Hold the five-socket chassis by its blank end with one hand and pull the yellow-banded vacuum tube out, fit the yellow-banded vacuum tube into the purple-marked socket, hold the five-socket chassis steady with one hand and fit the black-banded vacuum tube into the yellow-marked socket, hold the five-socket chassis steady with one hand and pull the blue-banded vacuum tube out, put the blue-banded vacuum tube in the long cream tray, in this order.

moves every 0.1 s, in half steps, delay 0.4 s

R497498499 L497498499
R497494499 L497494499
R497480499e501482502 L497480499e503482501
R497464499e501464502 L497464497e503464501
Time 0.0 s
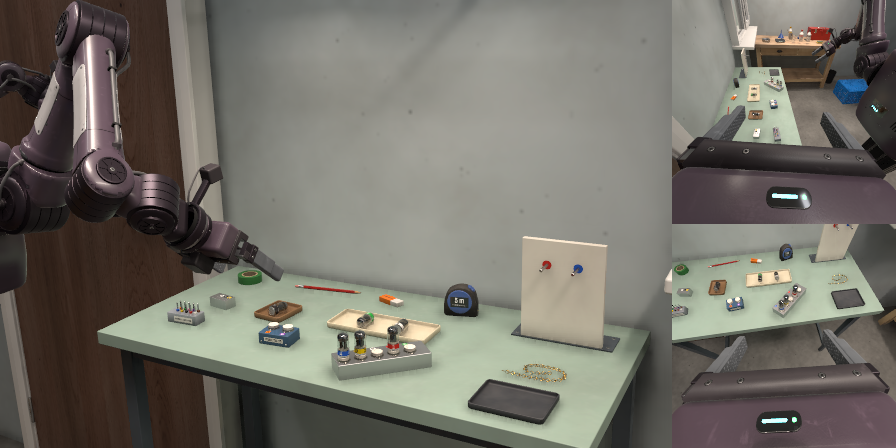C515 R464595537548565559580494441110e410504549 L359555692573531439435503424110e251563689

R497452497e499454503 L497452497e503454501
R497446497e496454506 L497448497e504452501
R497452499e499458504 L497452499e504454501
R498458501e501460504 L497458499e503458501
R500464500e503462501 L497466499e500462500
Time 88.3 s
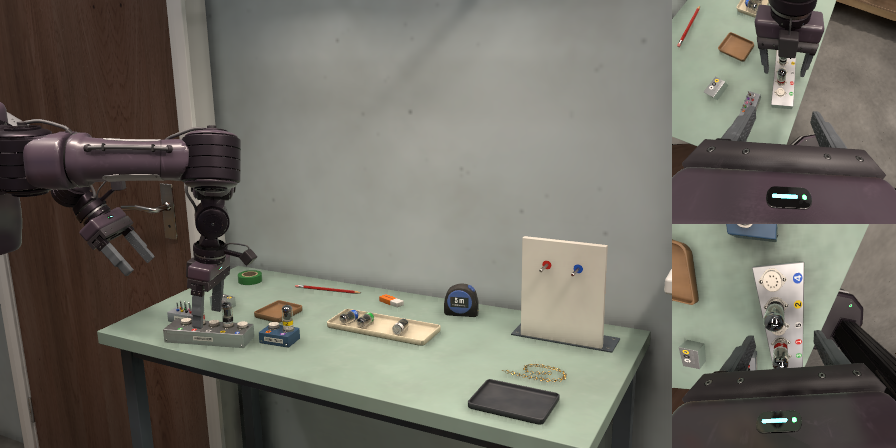C515 R427651630486599504475500403084e448554560 L393623639562577483474500403080e293542691

hold
R497506499
R499514498
R497526499
R496534499
R495530498
R497520497
R497510499
hold
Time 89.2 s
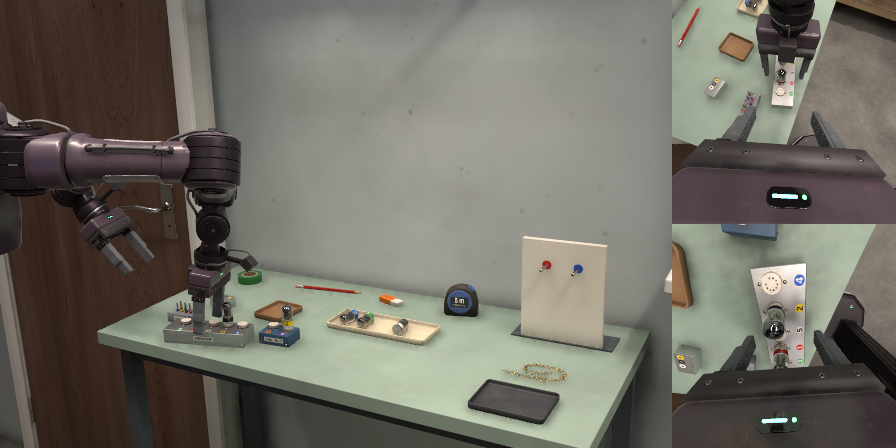C515 R427655630486599504475500403084e448556561 L393623639562577483474500403080e293542691

hold
R497498499500500500460
R497498499500500500460
R497498499499500498460
hold
R497498499500500500500
R497498499500500500460
R497498499500500500460
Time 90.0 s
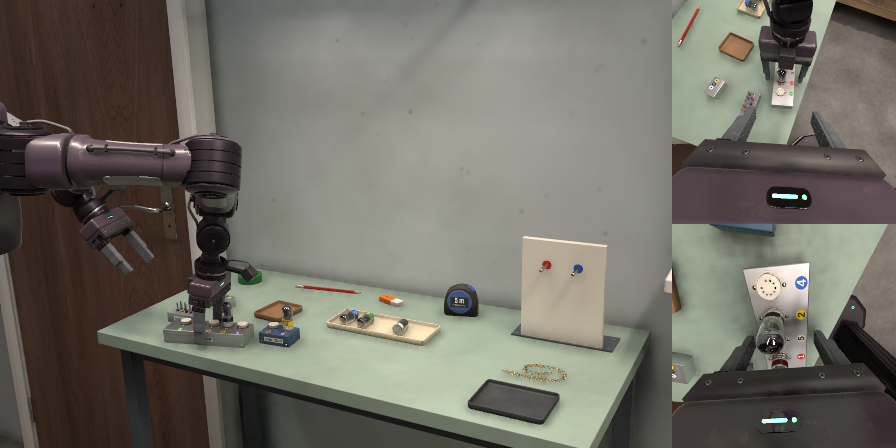C515 R427659630486599503475500403084e448558562 L393623639562577483474500403080e293542691

R497498499500500500490
R498498501500500500490
R498498501500500500490
hold
hold
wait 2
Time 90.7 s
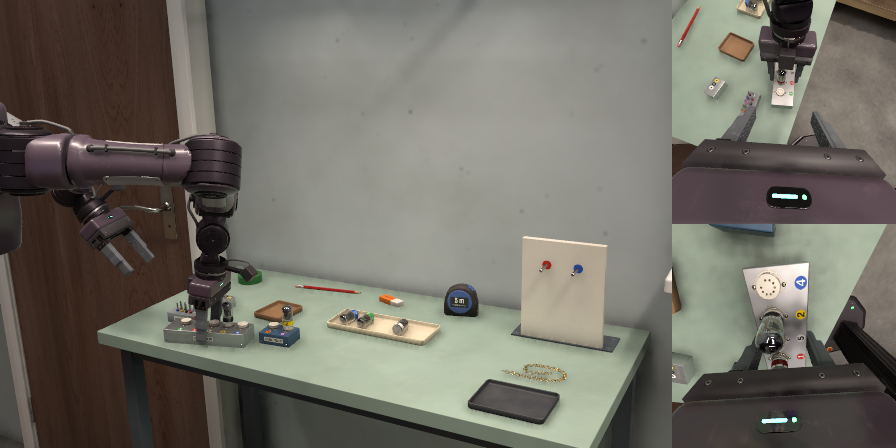C515 R427659630487599503475500403059e448558562 L393623639562577483474500403080e293542691

R497488499
R497476499
R497456499
R496438499
R497430499500502500500e501472491
R501434497500506500500
R513450494500512500500
R521466488500520500500
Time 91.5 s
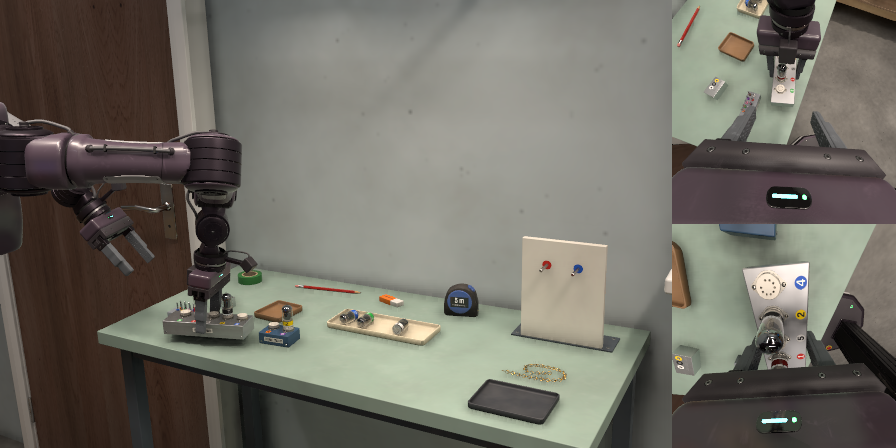C515 R427653630486599503475500403059e448556561 L393623639562577483474500403080e293542691

R527476487500526500500
R530482483500528500500
R532486483500530500500
R534488482500532500500
R535488484500532500500
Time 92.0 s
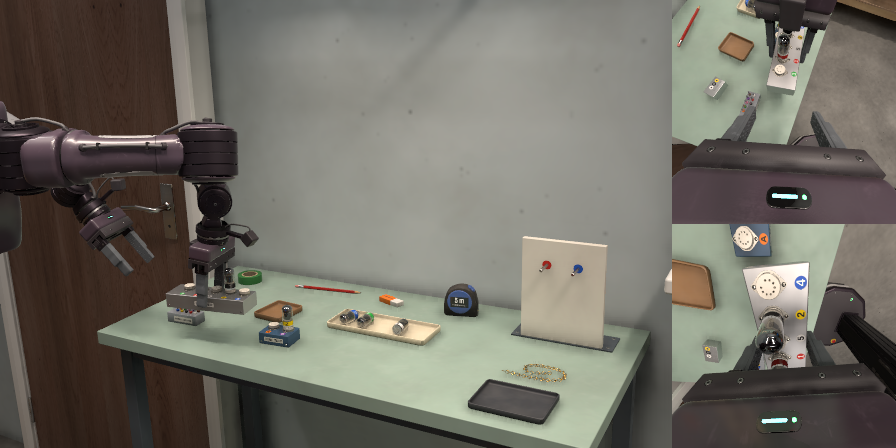C515 R430640629487599505466500406059e448551555 L393623639562577483474500403080e293542691

R535488484500532500500
R534488482499532498500
R534488482499530498500
R535490484500530500500
R535490484500532500500
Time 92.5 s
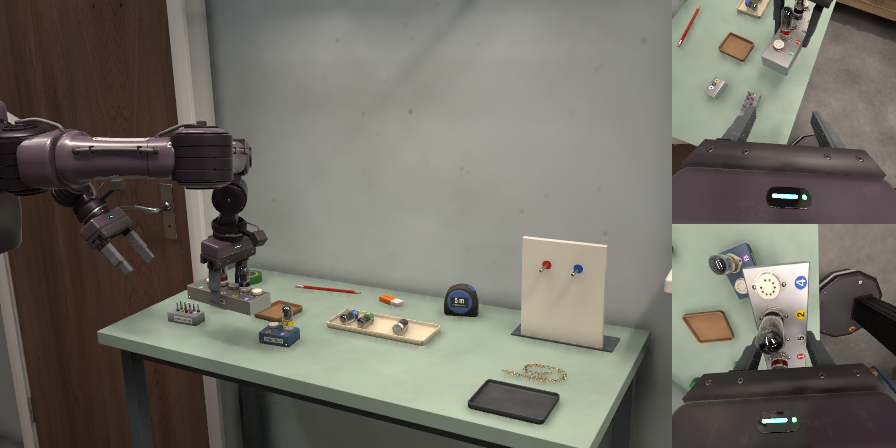C515 R440637624488599508440500420059e447551547 L393623639562577483474500403080e293542691

R532490483500532500500
R534490482500530500500
R534492482500530500500
R534494482499532498500
R534494482499532498500
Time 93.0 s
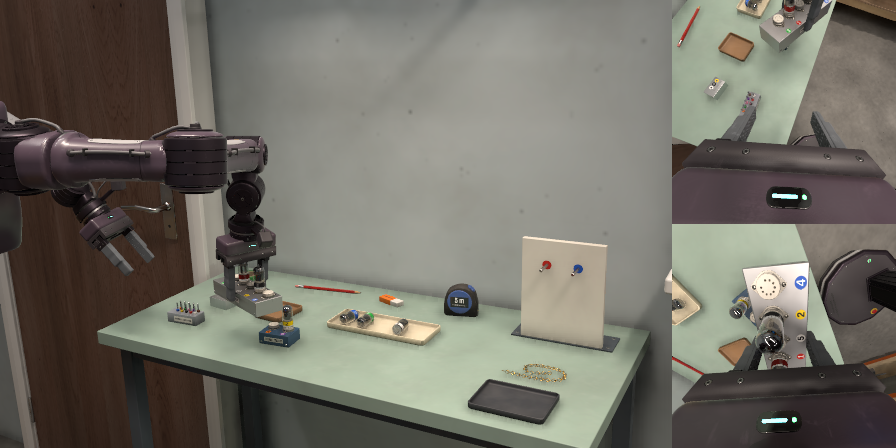C515 R450635620491599511419500442059e445551541 L393623639562577483474500403080e293542691

R535492484500530500500
R535492484500530500500
R534494482500532500500
R536496481499532498500
R532496483499528498500
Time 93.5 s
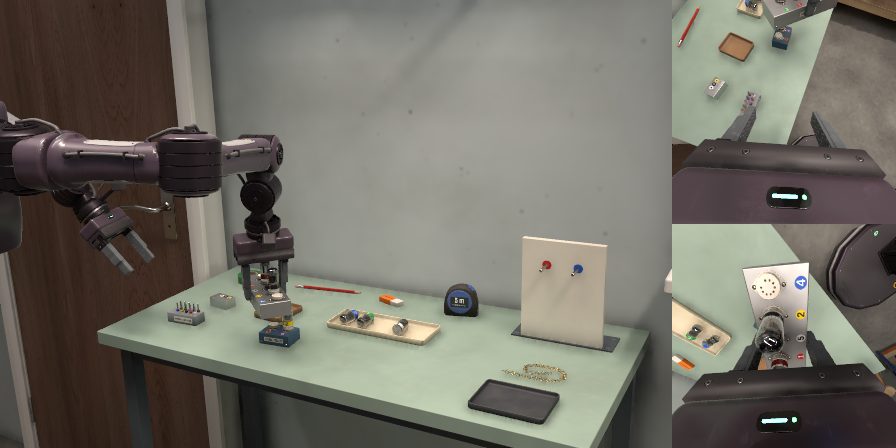C515 R461634615496599513404500471059e444551536 L393623639562577483474500403080e293542691

R518494490502518499500
hold
R497496499
hold
R499496498500502500500
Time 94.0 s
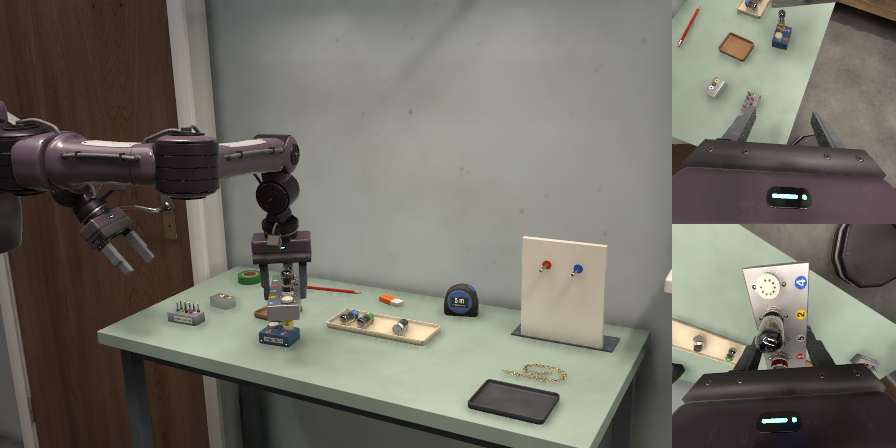C515 R471633610500599514400500499059e443551534 L393623639562577483474500403080e293542691

R513496494500514500500
R527496487500524500500
R534498482500530500500
R536498481500532500500
R534498482499532498500
R534498482499530498500
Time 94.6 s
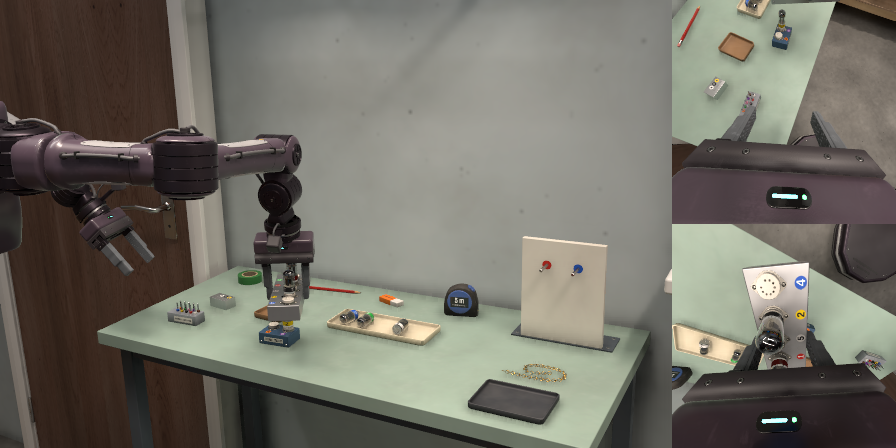C515 R473633609500599514400500505059e443551533 L393623639562577483474500403080e293542691

R534498482500530500500
R534498482500532500500
R534500482499532498500
R534502482499532498500
R534502482500532500500
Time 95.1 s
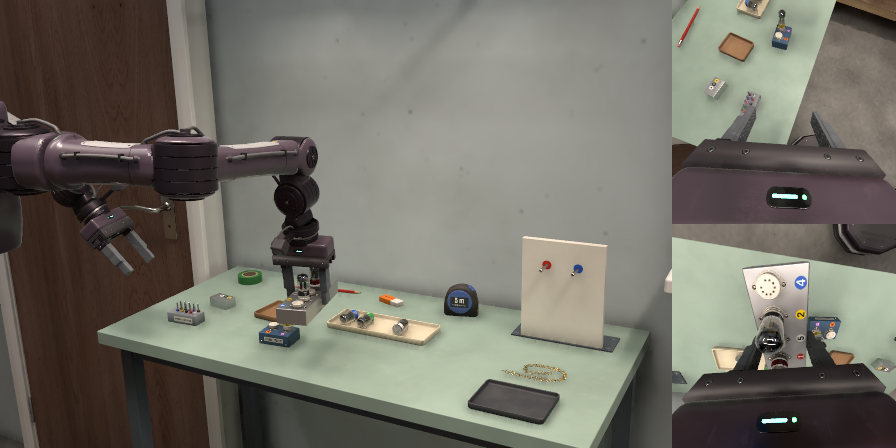C515 R483634605504599513406500534059e443552533 L393623639562577483474500403080e293542691

R534502482500530500500
R534502482500530500500
R532502483499530498500
R532502483499532498500
R534504482502532499500e508496523 Le504504499
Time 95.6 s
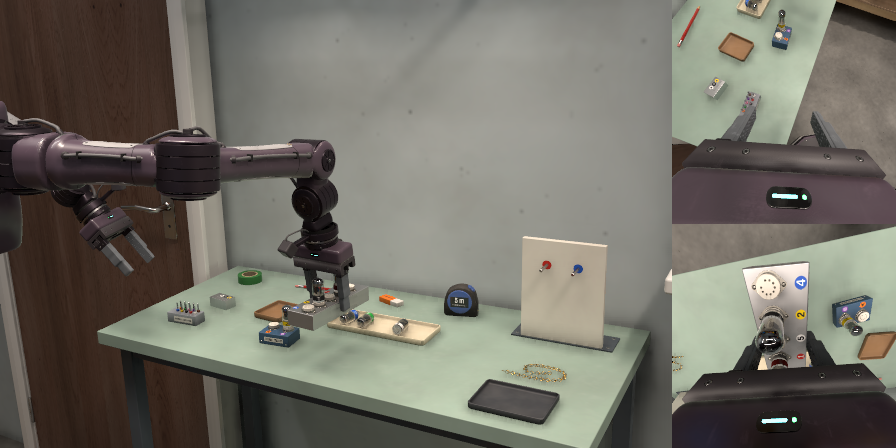C515 R493635600508599511419500558059e443552535 L393623639562577483474500403080e293542691

R534504482502530499500
R534504482499530498500
R530506483500532500500
R532506483500532500500
R530510483499528498500
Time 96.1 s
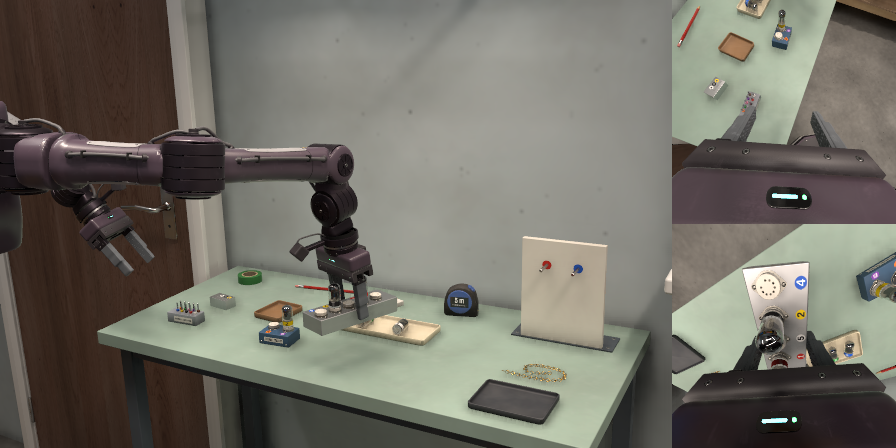C515 R504637595511599508442499582059e445552539 L393623639562577483474500403080e292542691

R525518485499524498500
R514534491500516500500
R504550494500508500500
R499558496
R497556499
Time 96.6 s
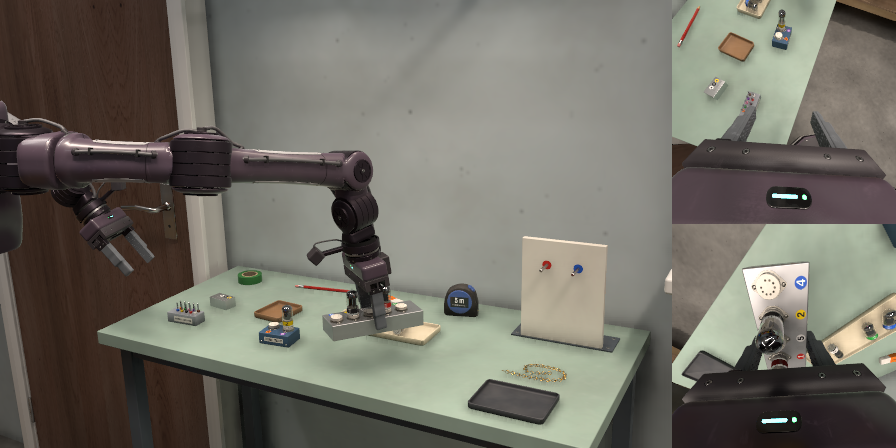C515 R513640591513599505466500594059e446553545 L393623639562577483474500403080e292542691

R497544499
R496530499
R495514498
R496502499
hold
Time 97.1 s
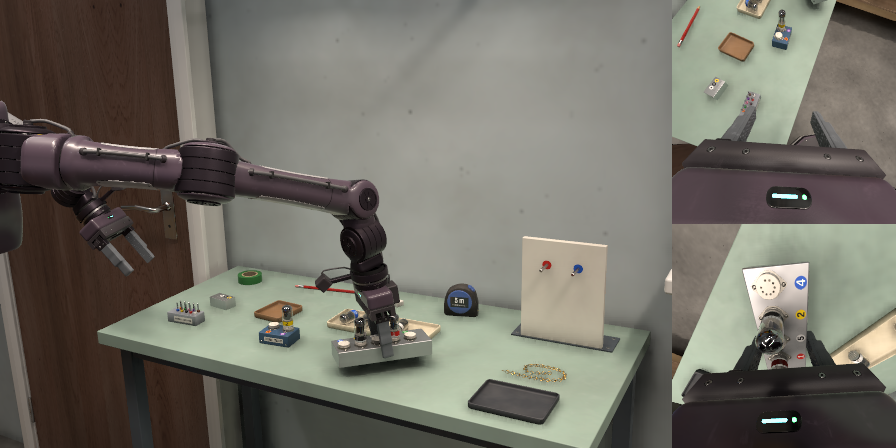C515 R517655589513599503476500597059e447558551 L393623639562577483474500403080e292542691

hold
hold
hold
R496500499500502500521
hold
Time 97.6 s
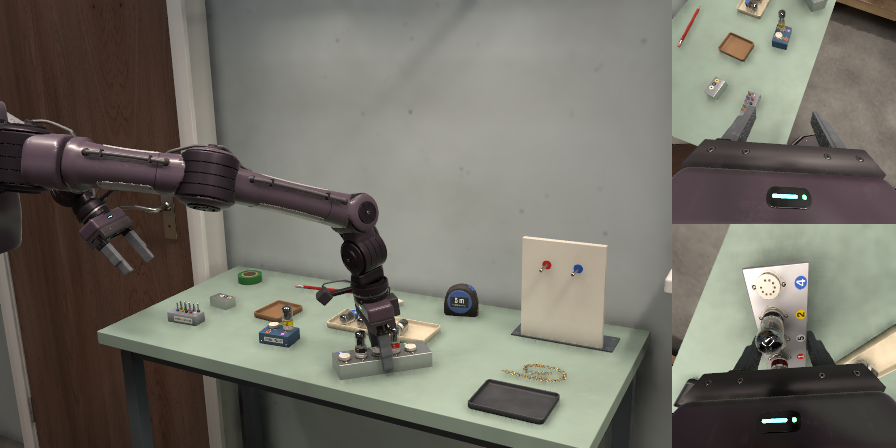C515 R517659589513599503476500597059e447561554 L393623639562577483474500403080e292542691

hold
hold
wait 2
R495492498
R495482498
R494466496
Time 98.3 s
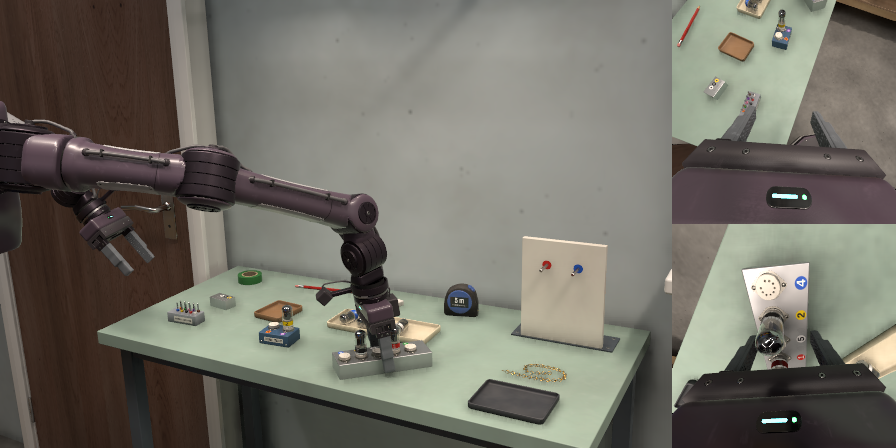C515 R517660589513599503477500597080e447561554 L393623639562577483474500403080e293542691

R492446490
R489430480
R488420470
R487420462
R488422458
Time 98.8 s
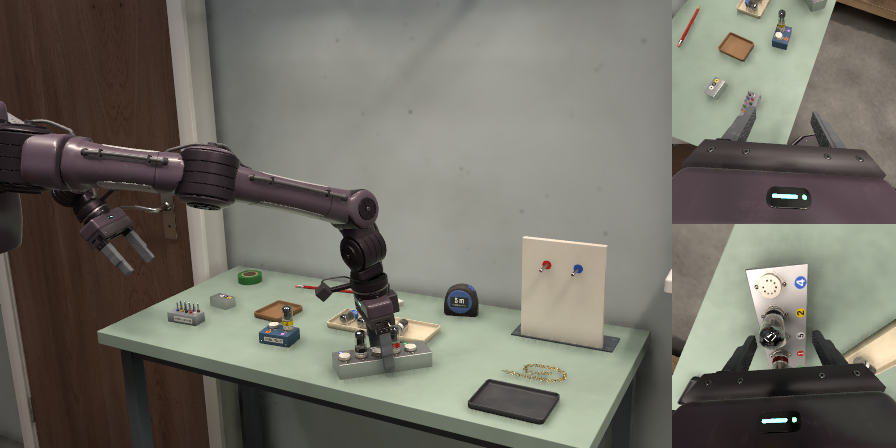C515 R516656589513599503477500597080e447559551 L393623639562577483474500403080e292542691

R490434465
R492456477
R494476487
hold
R496496499
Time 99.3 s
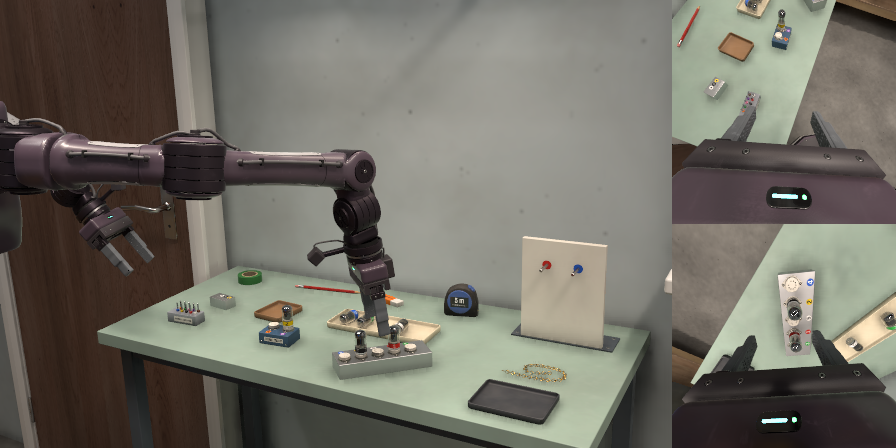C515 R514636581514599503477500597080e444552538 L393623639562577483474500403080e292542691

hold
hold
hold
hold
R495498498
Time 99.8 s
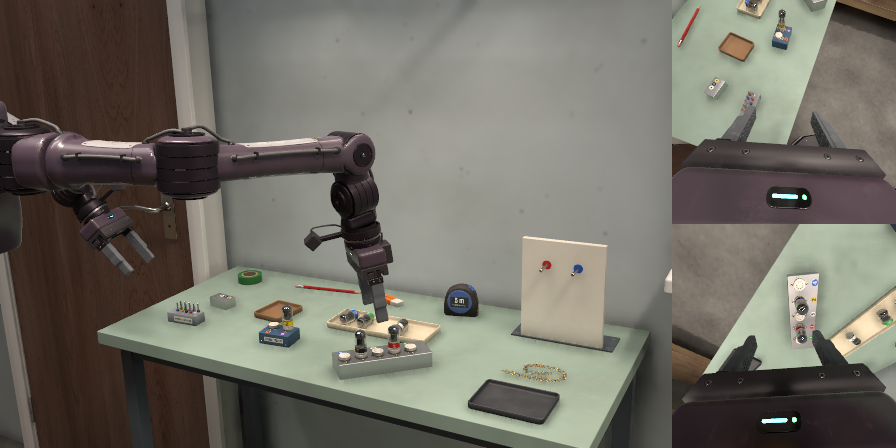C515 R513630578513599503477500597080e443551535 L393623639562577483474500403080e292542691

hold
hold
hold
hold
hold
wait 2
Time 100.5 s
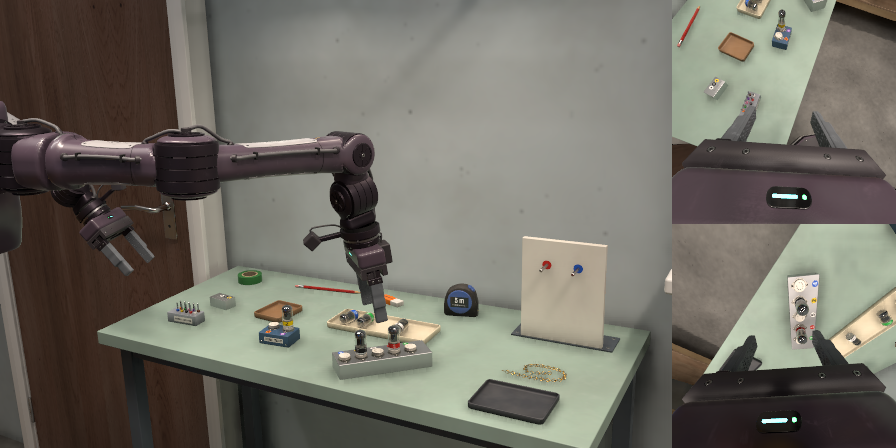C515 R513630577513599503477500597080e443551534 L393623639562577483474500403080e292542691

hold
hold
hold
hold
hold
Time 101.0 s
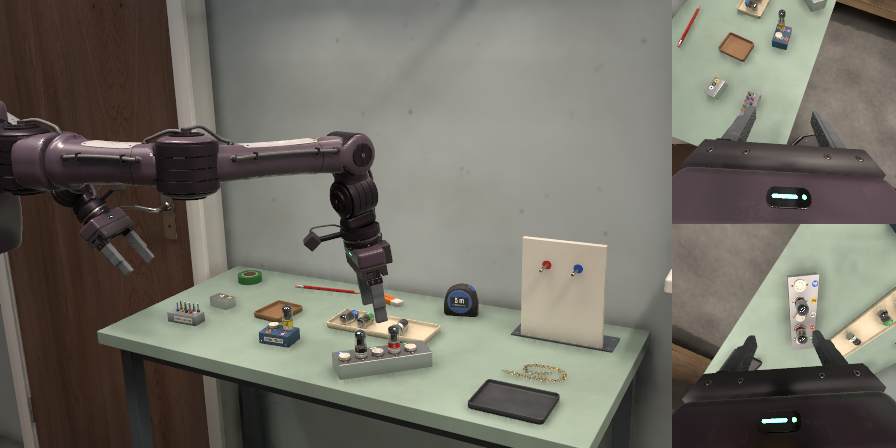C515 R513630577513599503477500597080e443551534 L393623639562577483474500403080e292542691

done
